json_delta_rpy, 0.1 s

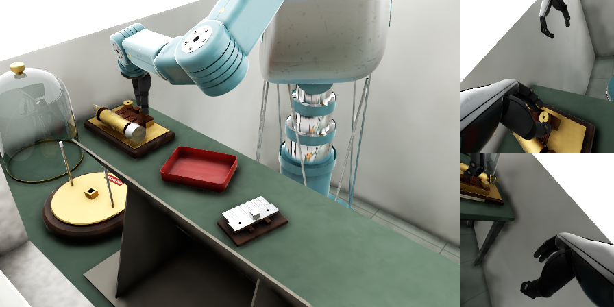R 323 -89 95, 0 0 -100, 100 0 0, 55, tips 15 12 124, 21 82 126, 4 82 125. L 410 228 84, 0 1 -100, -50 87 1, 32, tips 15 -23 125, 24 -70 126, 7 -70 125. Base. Camera -24 1139 617, 19 -80 -57, -98 -22 -1

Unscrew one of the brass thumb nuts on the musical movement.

{"right": {"grip": 0.58}, "left": {"position": {"x": -0.4, "y": -0.3, "z": -0.1}, "rotation": {"roll": -0.3, "pitch": -0.3, "yaw": -10.3}, "grip": 0.34}}
